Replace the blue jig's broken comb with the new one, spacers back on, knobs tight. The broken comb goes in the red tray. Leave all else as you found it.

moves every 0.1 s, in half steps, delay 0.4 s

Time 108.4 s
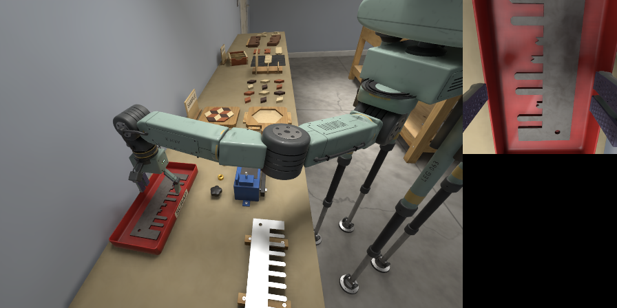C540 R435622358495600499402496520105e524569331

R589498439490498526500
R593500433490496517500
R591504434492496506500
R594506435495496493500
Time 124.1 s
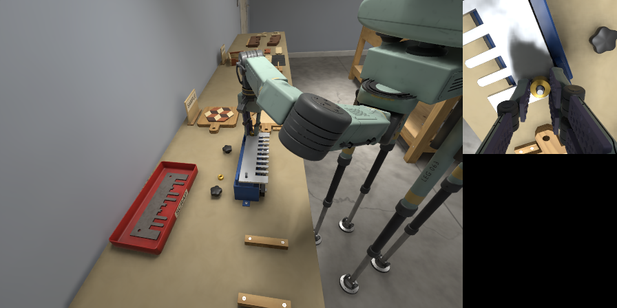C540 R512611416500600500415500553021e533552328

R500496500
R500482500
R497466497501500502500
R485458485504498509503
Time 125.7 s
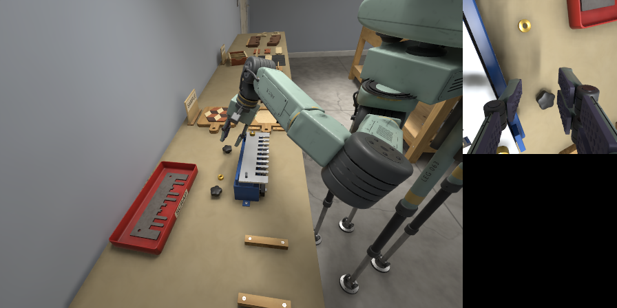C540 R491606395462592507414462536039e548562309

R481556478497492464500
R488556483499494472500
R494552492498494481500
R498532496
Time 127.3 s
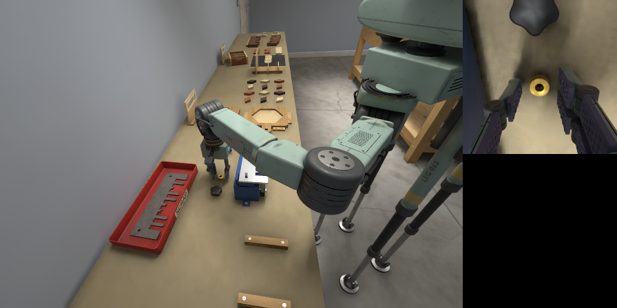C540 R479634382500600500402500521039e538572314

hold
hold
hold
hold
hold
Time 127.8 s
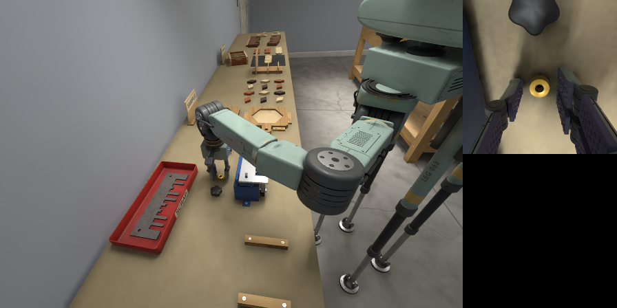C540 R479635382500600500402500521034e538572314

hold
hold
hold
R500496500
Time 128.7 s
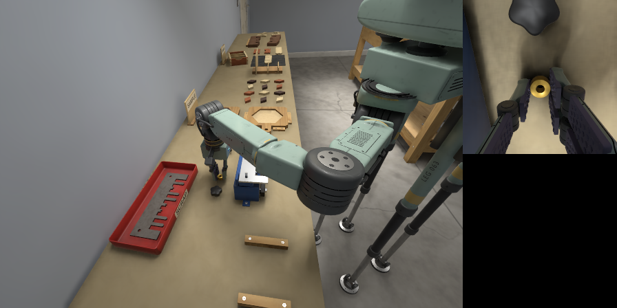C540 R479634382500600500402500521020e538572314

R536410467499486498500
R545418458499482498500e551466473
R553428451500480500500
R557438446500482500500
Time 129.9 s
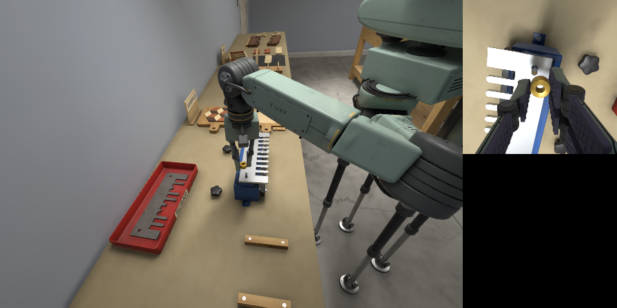C540 R502602361500600500400500497020e566557301

hold
hold
R500504500
R502508499
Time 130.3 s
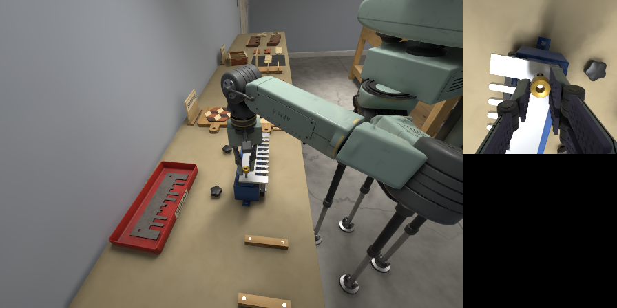C540 R503605360500600500400500497020e568558300

R502516499
R500524500
R500528500
R500526500e498518495
R500514500
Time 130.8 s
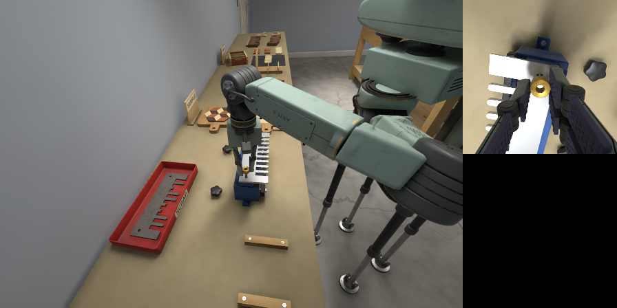C540 R503606360500600500400500497020e568559300

R500506500
hold
hold
R500502500500500500516
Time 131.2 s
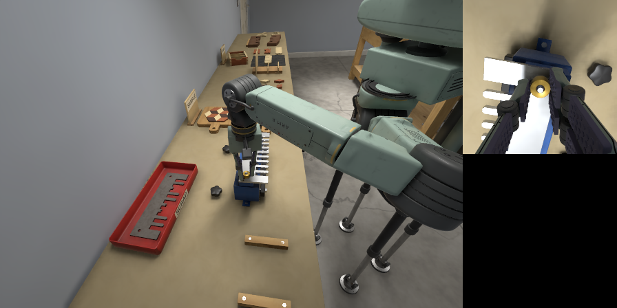C540 R503611360500600500400500497020e568561299

hold
hold
hold
hold
hold
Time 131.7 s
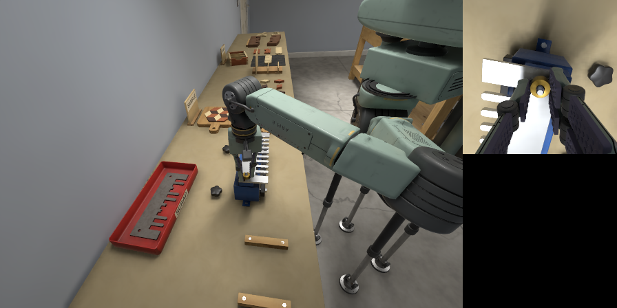C540 R503611360500600500400500497020e568562298

R500490500
R500474500
R492458501500500500518
R475450502500498500500
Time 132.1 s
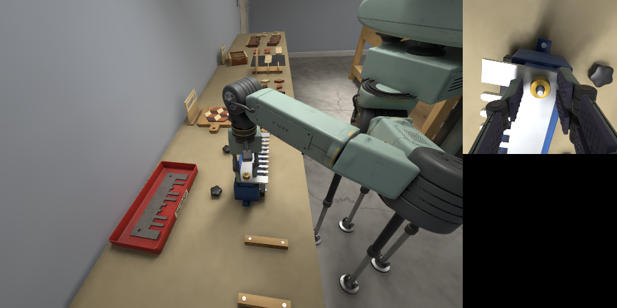C540 R503611360500600500400500497036e568562298

R448460505500496500500
R417482510500494500500
R403516512500492500500
R411552511500492500500e431526528
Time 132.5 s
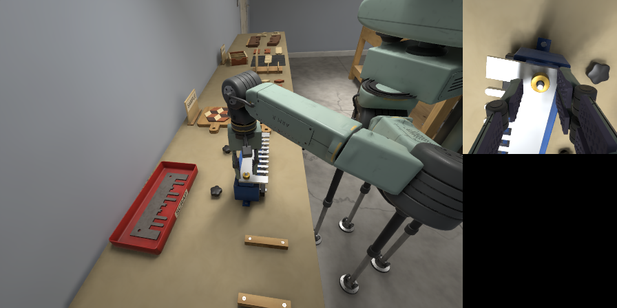C540 R502607360500600500400500497037e568560299

R431578506499492503500e446542517
R450598505499492503500
R471592504501494502500
R488576503501496502500
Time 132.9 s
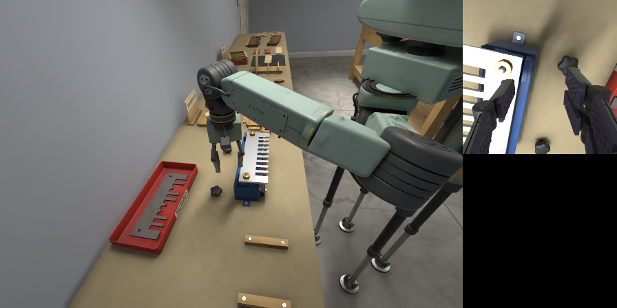C540 R488603362501600500400501493054e557556306

R497546499
R500524500
hold
hold
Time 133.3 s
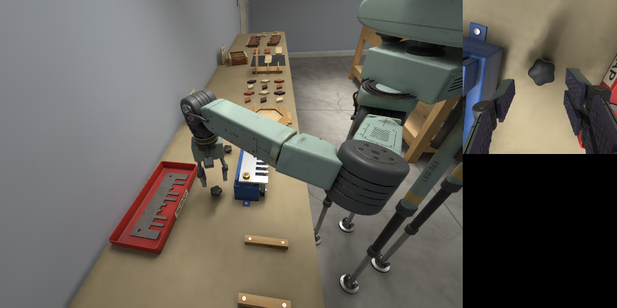C540 R477620363501600500401501488054e548565308

hold
R500516500500498500500
R500532500
R501540502
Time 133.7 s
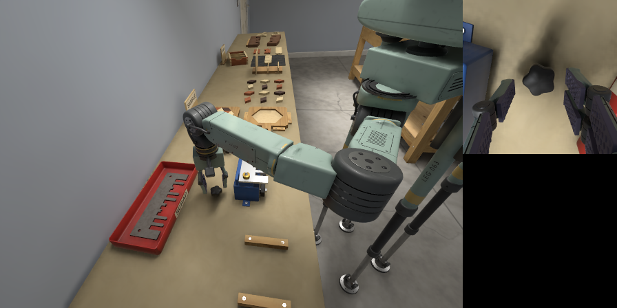C540 R476626364500600500401500487054e547568307

R502536499
R500522500
hold
hold
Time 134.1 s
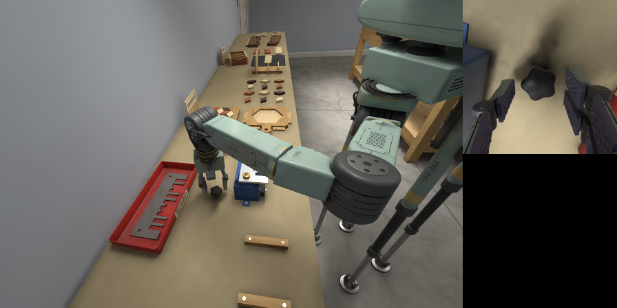C540 R476630364500600500401500486054e547569307

R502500499500500500460
R502500499500500500460
R500500500500500500460
R498500501500500500460
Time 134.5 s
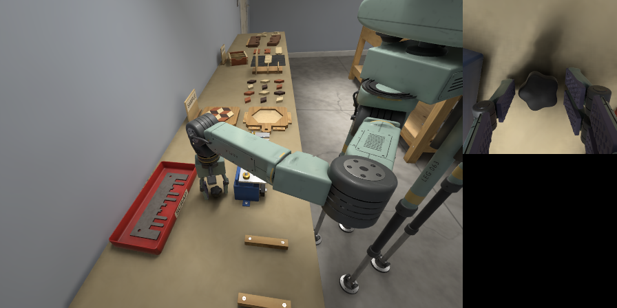C540 R476634364500600500401500486054e547572307

R500500500500500500462
hold
hold
hold
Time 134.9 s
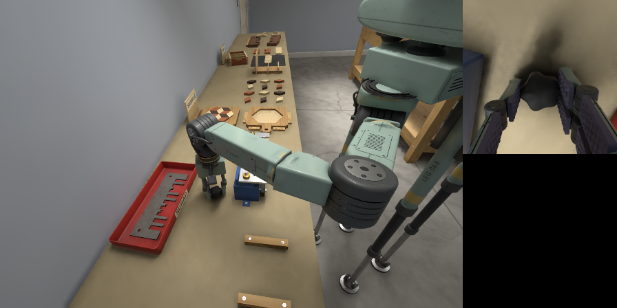C540 R477634364500600500401500486037e547572307

hold
hold
R500496500
R500488500
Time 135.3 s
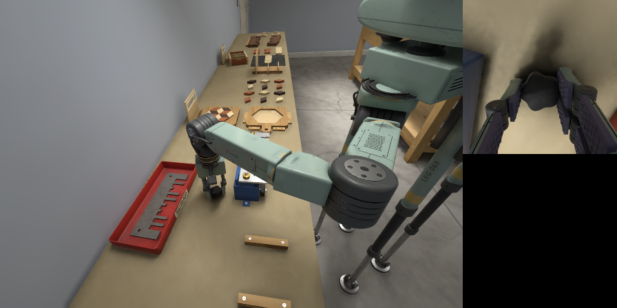C540 R477634364500600500401500486036e547572307

R500470500500498500500
R504452500500496500500
R511428500500494500500
R519412498500494500500
R531406495500492500500e525456498
R543412494499490498500e533458494
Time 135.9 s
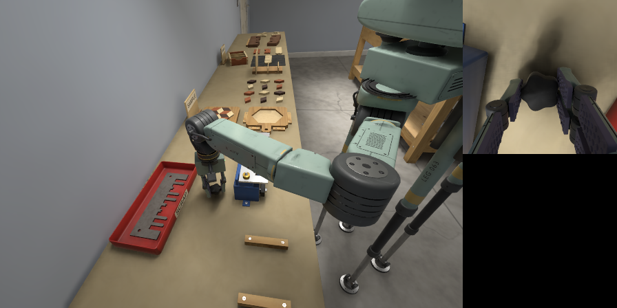C540 R477630364500600500401500485036e547570307

R556422493499488498500e543464488
R568432492499488498500
R579452491500490500500
R583474490502492499500
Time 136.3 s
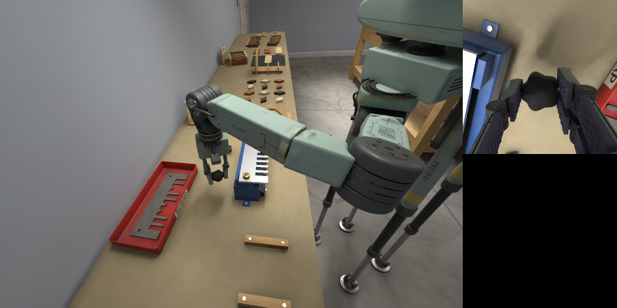C540 R482613363499600500402499480036e551562307

R562502492501494497500
R537522495
R513526499
R504518500
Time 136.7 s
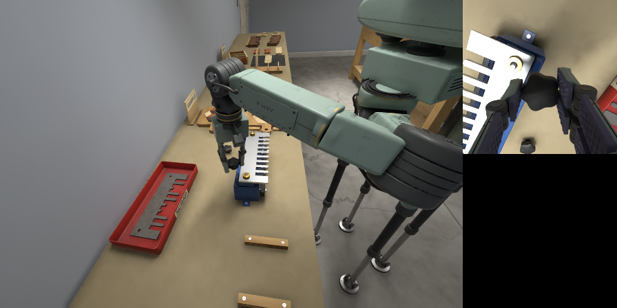C540 R496601361499600500404499473036e562555303

R500506500
hold
hold
R500504500
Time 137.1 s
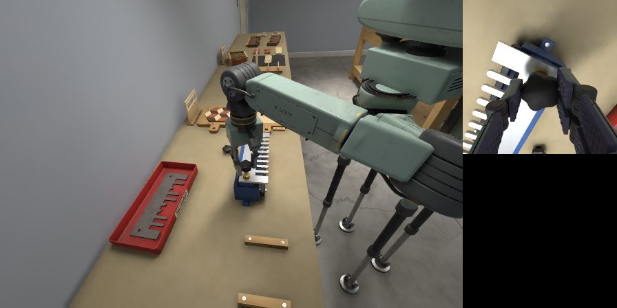C540 R503604360500600500404500471036e569555300

R500510500
R500512500
R500512500
hold
hold
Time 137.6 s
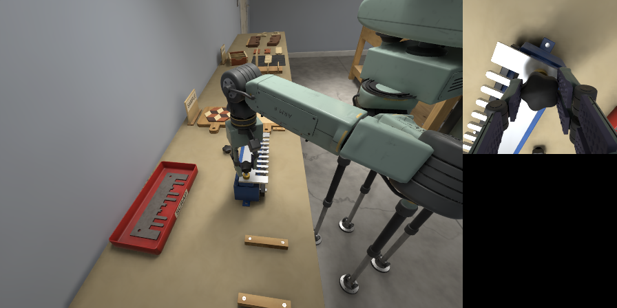C540 R503604360500600500404500471036e569556300

R500502500
hold
R500502500500506500500
R500502500500544500500
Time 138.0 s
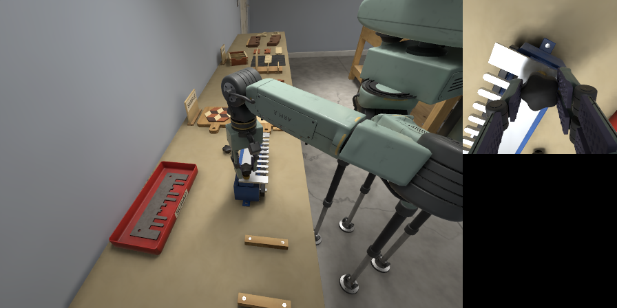C540 R503607360500600500404500471036e569557300

R500502500500586500500e485540491
R500502500500610500500
R500502500500614500500e495514498
R500502500500614500500e502500499
R500502500500616500500e504492500
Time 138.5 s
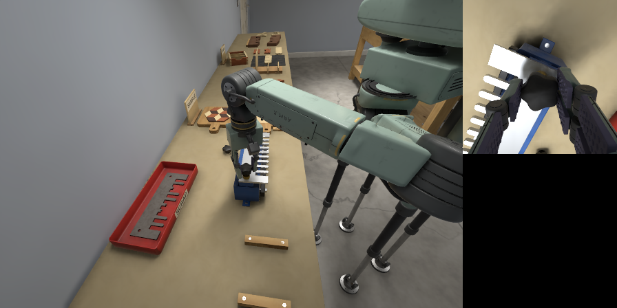C540 R503607360500600500402500481036e569558300

R502502499500614500500
R502502499500612500500e502500499
R502502499500612500500e500504500
R502502499500612500500e504494500
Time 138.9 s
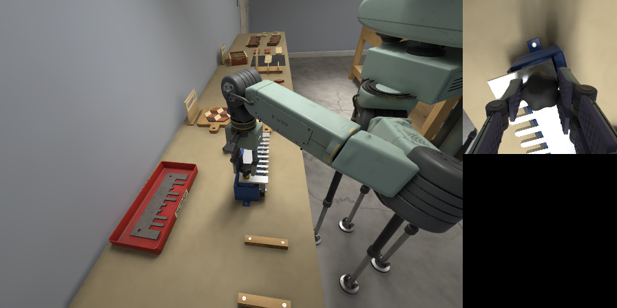C540 R503607360500600500417500555036e567562299

R501502497500614500500e499508498
R501502497500614500500e502500499
R501502497500614500500e502502499
R501502497500614500500e504494500
